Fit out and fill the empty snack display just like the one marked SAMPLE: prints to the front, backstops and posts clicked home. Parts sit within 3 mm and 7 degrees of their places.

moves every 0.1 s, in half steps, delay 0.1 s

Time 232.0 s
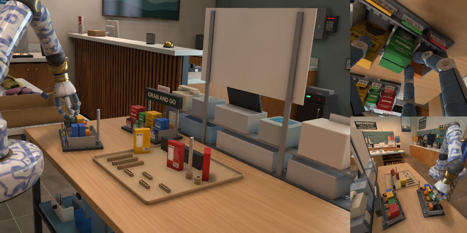C514 R398595612522597505464503593053t500431645i514509647m486509648e383489541

Ri499499500
Rm501499499
Rt500501500
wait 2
R500472500
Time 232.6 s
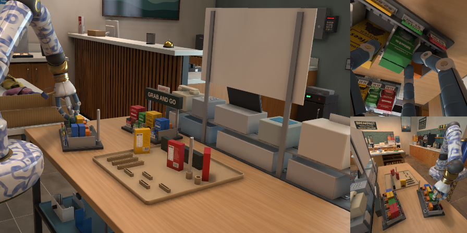C514 R398595612522597505464503593044t500442646i513508647m487508647e383489541

R503440499
R511408495499504502500
R523392491499512502500
R551400482499528504500
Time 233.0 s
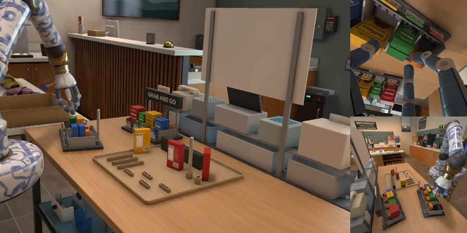C514 R399584611521598505465503594044t500442646i513508647m487508646e383486537

R579422470500544507500
R604456458499554509500
R618484453499560509500
R621498452500564507500
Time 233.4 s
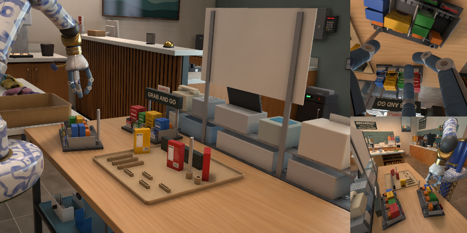C514 R410568606518598501488501599043t500442646i513508647m487508646e387481530

R622500450502566508500
R620502449504564508500
R622502450505564506500
R620506449505562506500
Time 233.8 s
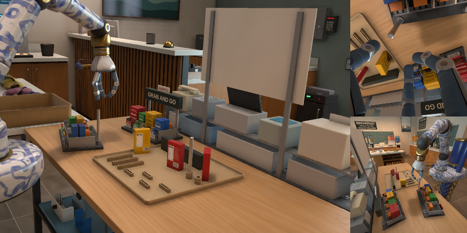C514 R439568594509599495539501592043t500442646i513508647m487508646e397484529

R619510451505562506500
R619520451507564505500
R616532451508562503500
R602550454506554502500
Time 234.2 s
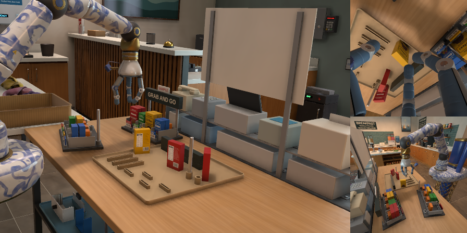C514 R464570584502600496576501565043t500442646i513508647m487508646e409490529

R582566462506544502500
R549566478504526501500
R520554492501510498500
R504530498
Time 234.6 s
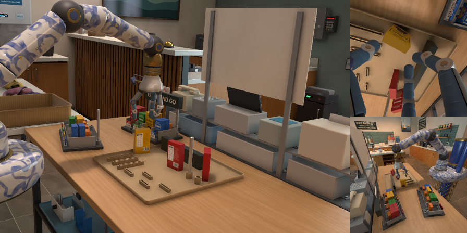C514 R481582576499600500593501537043t500442646i513508647m487508646e420498529

R500510500501500498500
R498500499
hold
Rt500491500
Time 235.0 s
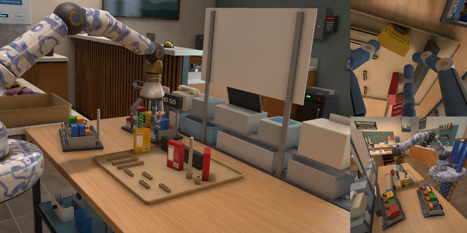C514 R482586576500600500593500536043t500442646i513508647m487508646e421499529

Rt500493501
R500500500t500493501
Rt500494500
Rt500493500
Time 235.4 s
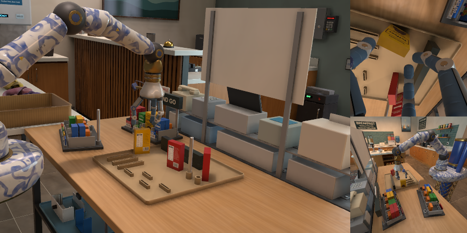C514 R481586576500600500593500536048t500434647i513508647m487508646e420499529

Rt500493500
Rt500494500
Rt500494499
hold
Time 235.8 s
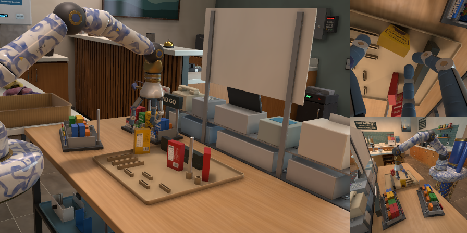C514 R481586576500600500593500536054t500426647i513508647m487508646e421499529

hold
R498518499500502500500t500499500
R499536497500504500500
R499538497
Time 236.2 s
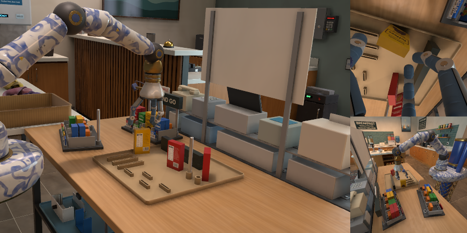C514 R481587576500600500593500536057t500422646i513508647m487508646e421499529

R500526500
R498514499
hold
hold
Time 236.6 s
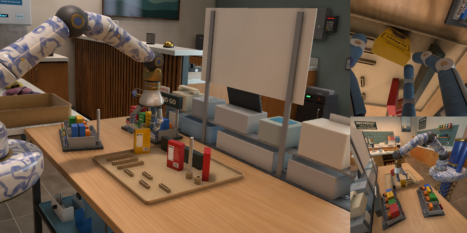C514 R481594576500600500594500535057t500422646i513508647m487508646e422501530

R500498500
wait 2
Rt500513501i494496500m506496500
hold
Rt500513500
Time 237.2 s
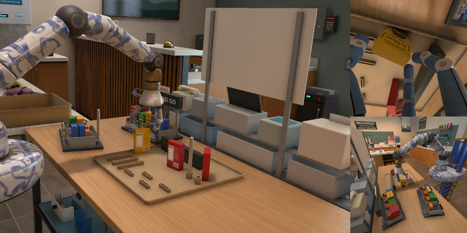C514 R481593576500600500594500535049t500428647i511507647m489506647e422501530

Rt500507499
Rt500509499i498498499m503498500
Rt500509499i497496498m504496499
Rt500509500i496494497m506494498
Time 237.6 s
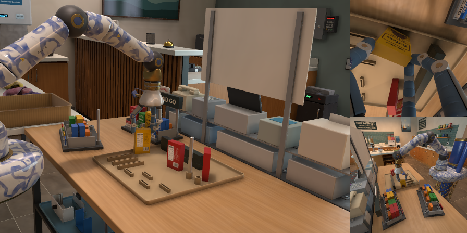C514 R481593576500600500594500535041t500436646i508506648m492506648e422501530

Ri495492495m506492495
Rt500507502i494490494m506490494
Rt500506504i493489494m504490495
hold
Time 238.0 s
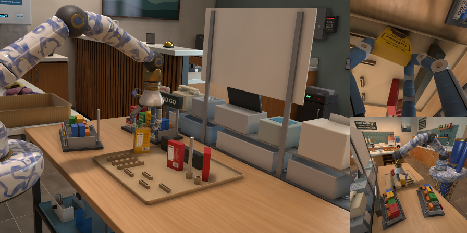C514 R481594576500600500594500535039t500435646i508504647m493505647e422501530

hold
R500468500
R496436502500498500500
R488402504500494500500
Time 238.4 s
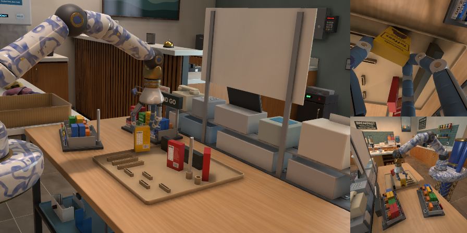C514 R481589576500600500594500535039t500432648i507502646m493502647e421500530

R475382507500486500500
R454378514500474500500
R432384521500464500500
R411406526499452502500
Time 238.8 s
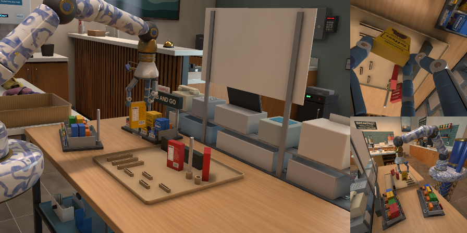C514 R476569577500600501590499544039t500432648i507502646m493502647e415492526

R396424531497442501500
R380448536499434502500
R370466537499430502500
R370484537499430502500
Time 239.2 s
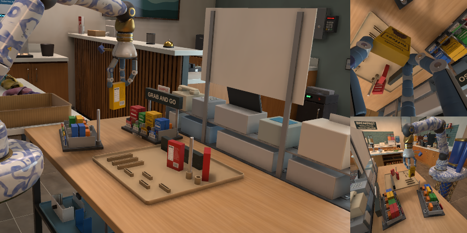C514 R452552584501600500560499580039t500432648i507502646m493502647e403482522

R366494539499428502500
R366498539499428502500
R367500537499428502500
R370508537499428502500
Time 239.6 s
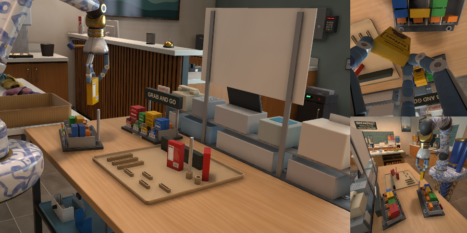C514 R424550592501600500512500599039t500432648i507502646m493502647e393477519

R377524534499432502500
R407558526499450502500
R441590515500468500500
R473596508502484501500
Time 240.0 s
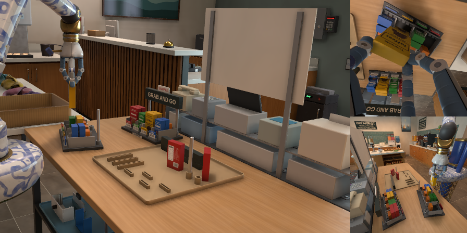C514 R402559599502600499470501595039t500432648i507502646m493502647e387477522

R492580502
R499564497
R501550498
R500530500
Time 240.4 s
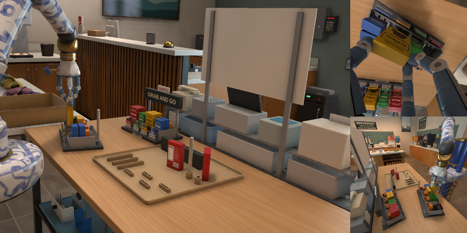C514 R399576599501600500465500594039t500432648i507502646m493502647e389480526

hold
hold
hold
hold
R504504498503500499500
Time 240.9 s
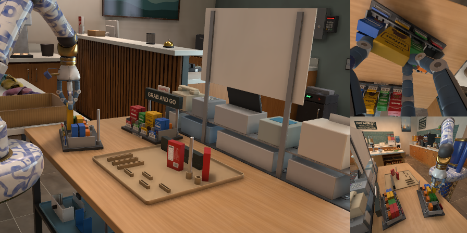C514 R399578600501600500466500594039t500432648i507502646m493502647e389480528

R508510496507500497500
R508510496
R505508496
R501506498498500499500
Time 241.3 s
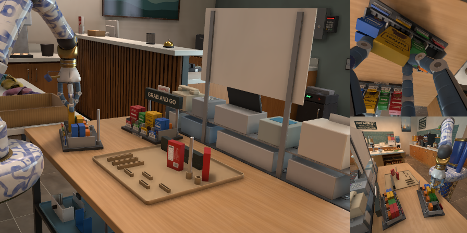C514 R401580599502600503466498594039t500432648i507502646m493502647e389480527

R501504498496500499500
R501506503494500498500
R500512507492500497500
R502522508492500497500
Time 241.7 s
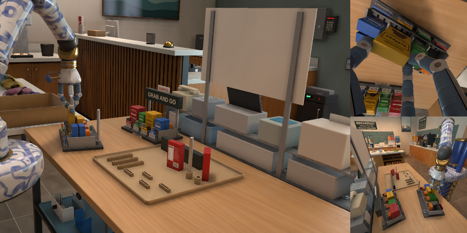C514 R401582599503600500466501594039t500432648i507502646m493502647e390481528

R505528506494500498500
R507530505
R505528503
R502524501
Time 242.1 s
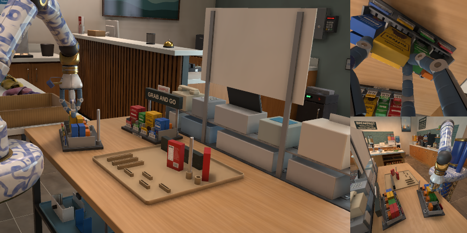C514 R402587601504600497466505594039t500432648i507502646m493502647e391485533

R501520498
R501512498
hold
R500500500
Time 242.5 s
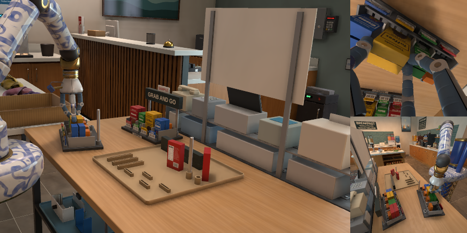C514 R402591601504600497466505594039t500432648i507502646m493502647e391486535

hold
Rt500495499i507504500m493504500
Rt500489498
Rt500488497i507504500m493504500
Rt500490497i507504500m493504500
Rt500493499i502502501m498502500
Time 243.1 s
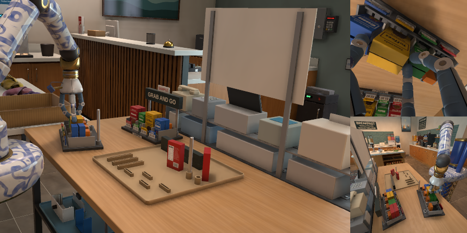C514 R402591601504600497466504594054t500423646i512505646m487505646e391486535

Rt500498500m501501500
Rt500502501i498501501
Rt500504501m502500500
Rt500503501
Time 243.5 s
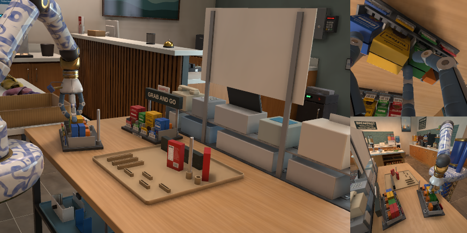C514 R402591601504600497466504594060t500418645i515507647m486507646e391486535

Rt500502501
hold
hold
R500472500
R504442498
